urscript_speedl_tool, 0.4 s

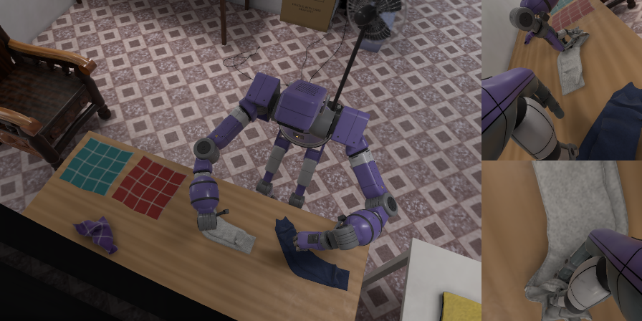R -127 1355 555, -21 47 85, 11 88 -46, 0, tips 15 35 125, 23 50 125, 8 51 125, -10 43 56. L 259 1222 361, 0 100 -1, 98 0 -18, 24, tips 15 -19 124, 15 -74 125, 7 -43 74, -10 -40 66. Base. Camera 2184, 1 86 52, 100 -1 0

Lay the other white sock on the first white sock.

speedl(in_tool([0.000, -0.007, -0.014, 0.00, 0.00, 0.00]), a=5) # right
rq_move(166) # right
set_thumb([-0.005, -0.070, 0.014]) # right
set_index([0.004, 0.062, 0.004]) # right
set_middle([-0.002, 0.061, 0.007]) # right
set_ring([0.000, -0.006, 0.020]) # right
speedl(in_tool([0.000, 0.000, 0.000, 0.00, 0.00, 0.00]), a=5) # left
rq_move(191) # left
set_thumb([0.000, 0.000, 0.000]) # left
set_index([0.000, 0.000, 0.000]) # left
set_middle([0.000, 0.000, 0.000]) # left
set_ring([0.000, 0.000, 0.000]) # left
set_base([0.000, 0.000, 0.000])
